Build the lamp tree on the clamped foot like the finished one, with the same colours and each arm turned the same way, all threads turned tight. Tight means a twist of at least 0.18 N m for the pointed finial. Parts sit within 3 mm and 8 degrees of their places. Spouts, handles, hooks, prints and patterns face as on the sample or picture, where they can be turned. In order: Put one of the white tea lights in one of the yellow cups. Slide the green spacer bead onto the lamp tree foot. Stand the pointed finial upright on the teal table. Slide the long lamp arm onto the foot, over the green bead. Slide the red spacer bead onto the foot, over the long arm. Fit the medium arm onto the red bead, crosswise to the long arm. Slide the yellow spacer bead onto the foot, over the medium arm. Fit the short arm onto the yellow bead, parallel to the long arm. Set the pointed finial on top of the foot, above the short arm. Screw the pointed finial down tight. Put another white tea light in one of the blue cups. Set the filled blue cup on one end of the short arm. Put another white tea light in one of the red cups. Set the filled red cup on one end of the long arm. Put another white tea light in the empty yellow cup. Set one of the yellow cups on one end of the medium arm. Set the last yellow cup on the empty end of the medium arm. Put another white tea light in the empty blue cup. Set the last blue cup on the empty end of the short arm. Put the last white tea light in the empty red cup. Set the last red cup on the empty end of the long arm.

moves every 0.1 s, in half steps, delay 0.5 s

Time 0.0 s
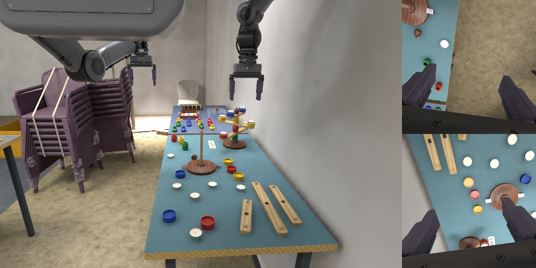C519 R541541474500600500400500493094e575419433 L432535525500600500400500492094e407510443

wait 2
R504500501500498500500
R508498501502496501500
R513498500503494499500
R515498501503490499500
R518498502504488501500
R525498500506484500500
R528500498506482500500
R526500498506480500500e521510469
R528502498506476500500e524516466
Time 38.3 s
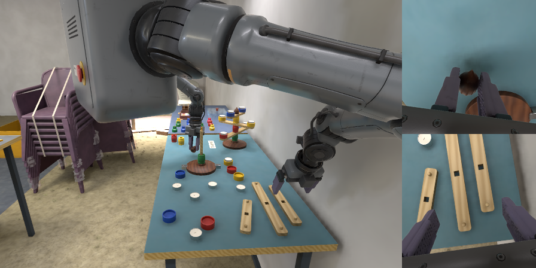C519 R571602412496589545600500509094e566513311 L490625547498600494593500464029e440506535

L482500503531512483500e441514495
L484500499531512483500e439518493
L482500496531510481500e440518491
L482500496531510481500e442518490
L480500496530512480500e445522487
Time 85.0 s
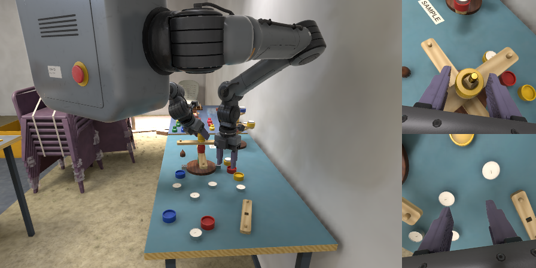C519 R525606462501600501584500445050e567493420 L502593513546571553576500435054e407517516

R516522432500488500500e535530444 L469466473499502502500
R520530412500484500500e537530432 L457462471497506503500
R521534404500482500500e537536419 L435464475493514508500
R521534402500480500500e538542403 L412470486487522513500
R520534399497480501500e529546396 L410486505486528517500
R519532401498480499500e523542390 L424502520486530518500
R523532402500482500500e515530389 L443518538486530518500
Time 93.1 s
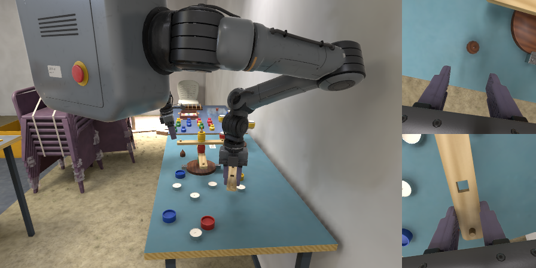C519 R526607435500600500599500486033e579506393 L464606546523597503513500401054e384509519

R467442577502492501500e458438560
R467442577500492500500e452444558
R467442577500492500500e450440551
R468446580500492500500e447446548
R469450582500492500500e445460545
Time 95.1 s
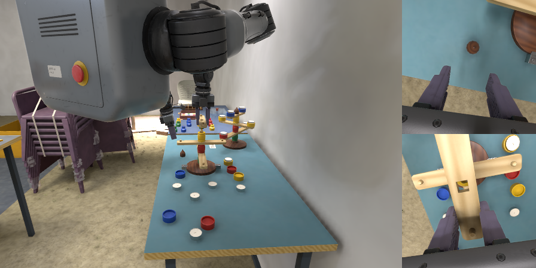C519 R501575501500600500600500507033e540478443 L464606546524597503512500401054e384509519

R500516500
R502516501
R502514501
R500512500
R500510500
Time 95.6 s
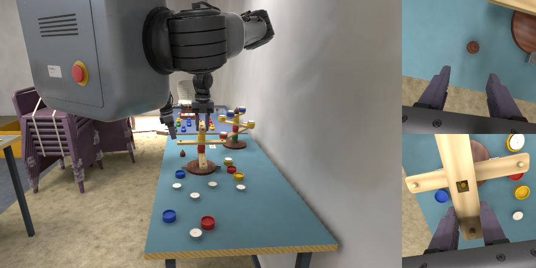C519 R501582500500600500600500507033e540483444 L464606546523597503513500401054e384509519

R500508500
R500504500
hold
hold
R500502500500500500517
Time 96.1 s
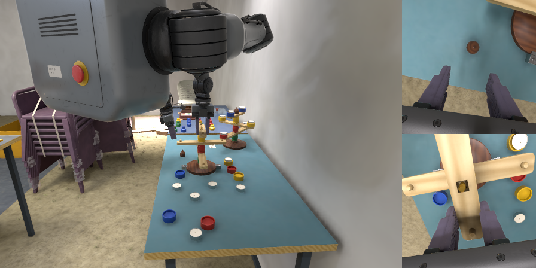C519 R501586500500600500600500507033e539485445 L464606546523597503513500401054e384509519

hold
hold
hold
hold
hold
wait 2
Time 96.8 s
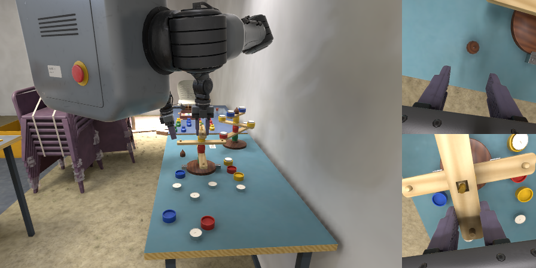C519 R501587500500600501600500507041e539486445 L464606546524597503513500401054e384509519

R500482500 L506510500499506504492
R500464494500498500500 L515524501499512508500
R506460468503496499500 L525538500499518515500
R511468439504492499500 L530550499500526521500
R519486416504488501500 L534556498501528521500
R523508409506488502500e567488444 L534554500502526520500
R532532416508488502500 L523540501503520516500
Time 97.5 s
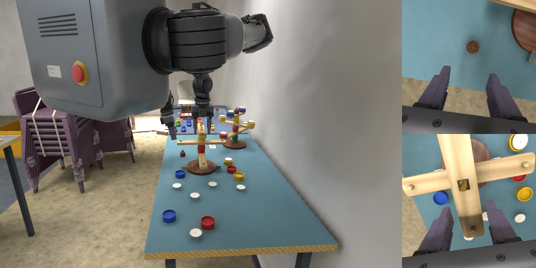C519 R501584500500600500600500507050e539485445 L464608546522598502509500400054e386509519

R542552428506486502500 L515526501503514511500
R548566442506486502500 L506512502
R553572454506486502500
R553574458506488502500 L499500502500500500500
R550570464506488502500
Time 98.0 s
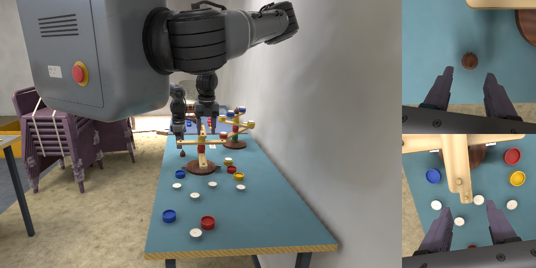C519 R506580481499600506599500516050e553479434 L473621546504600499486499401046e412515516

R541556471506490502500
R527538481
R513518492502498501500
hold
hold
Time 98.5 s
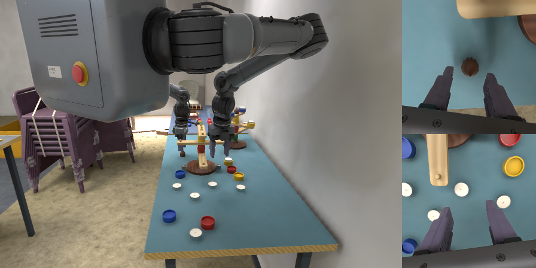C519 R520599466497599511596500529050e568489419 L474624546500600500482500402046e420517513

hold
L501516498
L505532497502502501500
L506540496
L503538499500500500467
L497526501
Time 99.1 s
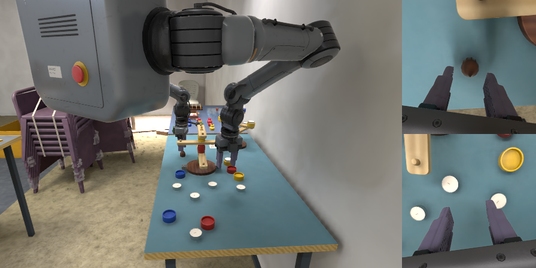C519 R525606463495599513595500533050e572494412 L474624546500600500482500402046e420517513

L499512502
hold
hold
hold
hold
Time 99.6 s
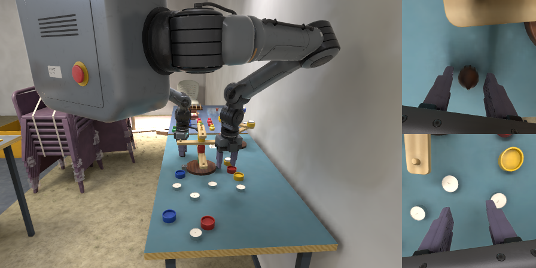C519 R525606463495599513595500533050e572494412 L475632546500600500481500402046e424522510

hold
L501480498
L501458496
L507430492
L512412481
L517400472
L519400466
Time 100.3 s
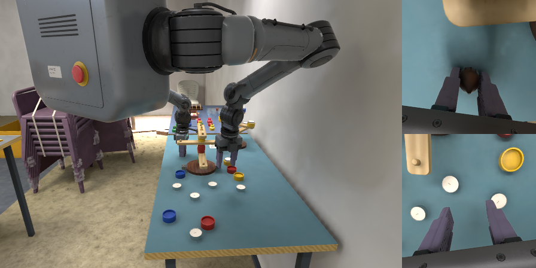C519 R525606463495599513595500533050e572494412 L475633546500600500481500402029e425523509

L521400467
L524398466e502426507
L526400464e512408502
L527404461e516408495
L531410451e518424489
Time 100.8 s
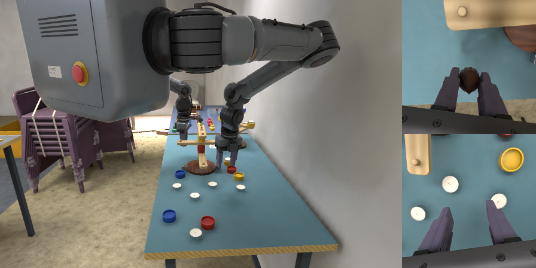C519 R525606463495599513595500533050e572494412 L478613542500600500481501402029e417510516

L536420442e522430484
L544446430e533456481
L550470424e542476480
L542490436e542486480
L531498455e531484483
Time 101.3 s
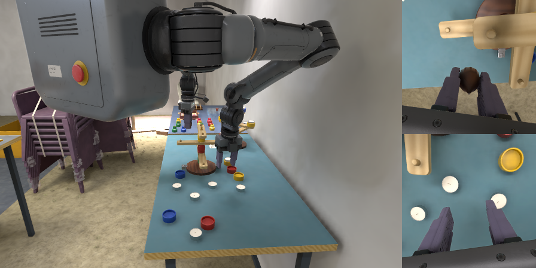C519 R525606463495599513595500533050e572494413 L484585532500600500481500402029e417489517

L516500478e516490490
Le503494497
hold
hold
L507510498
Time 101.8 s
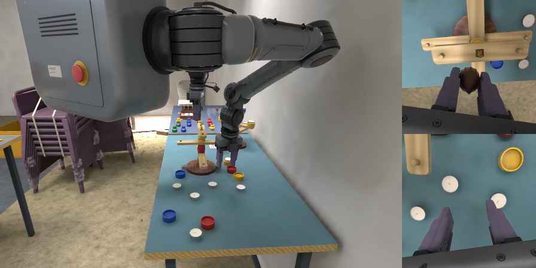C519 R525606463495599513595500533050e572494413 L496572514500600500481500402029e426478512

L514520496
L514524496
L509522499
L504514501
hold
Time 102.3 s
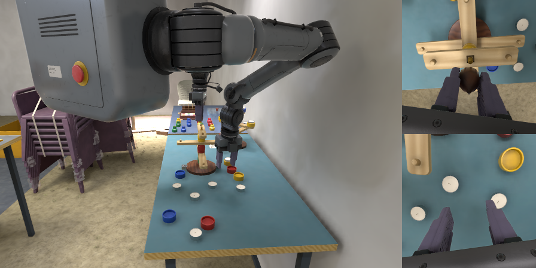C519 R525606463495599513595500533050e572494413 L498572511500600500481500402029e429476511

L500500500
hold
hold
L499504502
L499510502
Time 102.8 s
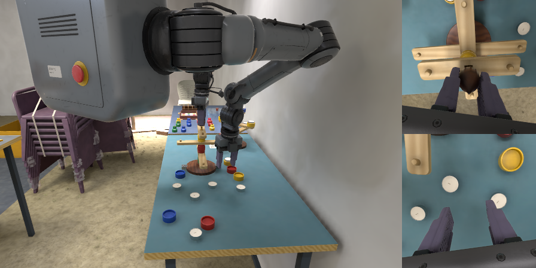C519 R525606463495599513595500533050e572494413 L500577510500600500481500402029e432480510

L500512500
L501510498
L500510500
L500512500
L500512500
L500508500
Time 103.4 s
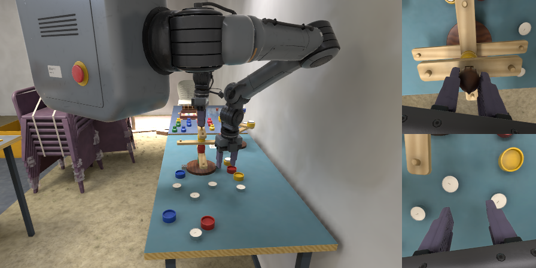C519 R525606463495599513595500533050e572494413 L500579510500600500481500402029e432480510

L500504500
hold
hold
L500500500
hold
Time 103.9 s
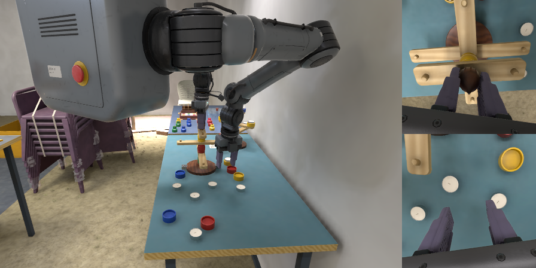C519 R525606463495599513595500533050e572494413 L500582510500600500481500402029e433482510

hold
hold
L500500500500500500510
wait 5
L500502500500454500500
L500504500501408498500
L500504500503392499500e496520505
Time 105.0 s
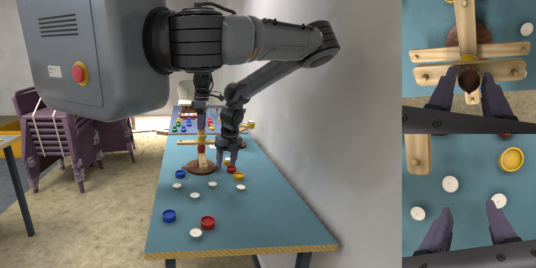C519 R525606463495599513595500533050e572494413 L500582510500600500481500402039e433482510

L500502500502392501500e503504499
L502500501500392500500e503494497
L500500500500392500500e500500500
L500498500500392500500e500498500
L500500500500392500500e500498500
L500500500501392498500e500500500
